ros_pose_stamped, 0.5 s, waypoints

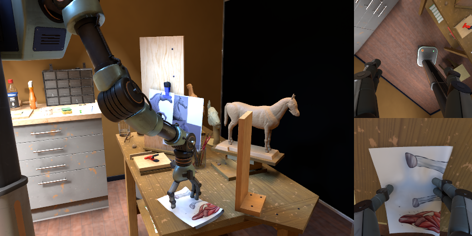R 276 -472 796, 1 -1 -100, 88 -48 1, 82, tips 0 -50 146, 12 47 146, -12 51 146. L 313 327 1377, 0 0 -100, 0 -100 0, 126, tips 0 75 145, 12 -74 147, -12 -74 147. Camera -561 -846 1353, 87 42 -25, 43 -90 -1
right_pose: {position: {x: 0.2760, y: -0.4725, z: 0.7964}, orientation: {x: 0.859, y: 0.511, z: 0.001, w: 0.006}}
right_gripper: {position: 0.0818}
right_thumb: {thumb_x: 0.0000, thumb_y: -0.0502, thumb_z: 0.1455}
right_index: {index_x: 0.0115, index_y: 0.0468, index_z: 0.1463}
right_middle: {middle_x: -0.0115, middle_y: 0.0507, middle_z: 0.1461}
left_pose: {position: {x: 0.3133, y: 0.3271, z: 1.3775}, orientation: {x: -1.000, y: 0.000, z: 0.001, w: 0.000}}
left_gripper: {position: 0.1261}
left_thumb: {thumb_x: 0.0000, thumb_y: 0.0752, thumb_z: 0.1454}
left_index: {index_x: 0.0115, index_y: -0.0741, index_z: 0.1465}
left_middle: {middle_x: -0.0115, middle_y: -0.0741, middle_z: 0.1465}

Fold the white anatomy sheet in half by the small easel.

right_pose: {position: {x: 0.2724, y: -0.4707, z: 0.7973}, orientation: {x: 0.859, y: 0.511, z: -0.008, w: -0.013}}
right_gripper: {position: 0.0922}
right_thumb: {thumb_x: 0.0000, thumb_y: -0.0554, thumb_z: 0.1456}
right_index: {index_x: 0.0115, index_y: 0.0548, index_z: 0.1464}
right_middle: {middle_x: -0.0115, middle_y: 0.0547, middle_z: 0.1461}
left_pose: {position: {x: 0.3137, y: 0.3266, z: 1.3775}, orientation: {x: -1.000, y: 0.000, z: 0.001, w: 0.000}}
